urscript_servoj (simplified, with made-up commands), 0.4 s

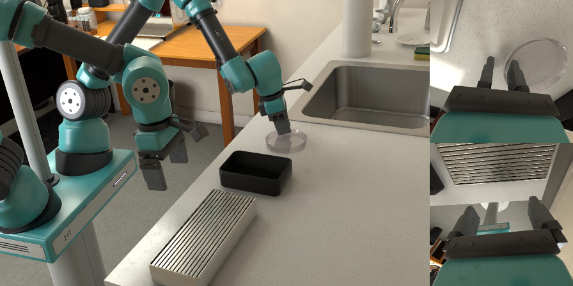R joints -13 16 113 -26 54 28, 540 -250 181, 9 0 -100, 0 -100 0, 94. L joints -4 33 113 -53 31 63, 645 268 26, 25 7 -97, 28 -96 0, 28. Camera 987 -1039 715, -35 81 -47, 93 35 -10
right: servoj([-0.2333, 0.2729, 1.9637, -0.4506, 0.9440, 0.4953])
right: rq_move(0)
left: servoj([-0.0645, 0.5740, 1.9742, -0.9291, 0.5416, 1.1067])
left: rq_move(178)

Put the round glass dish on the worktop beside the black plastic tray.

left: servoj([-0.1402, 0.4279, 1.9681, -0.6517, 0.7056, 0.7685])
left: rq_move(41)
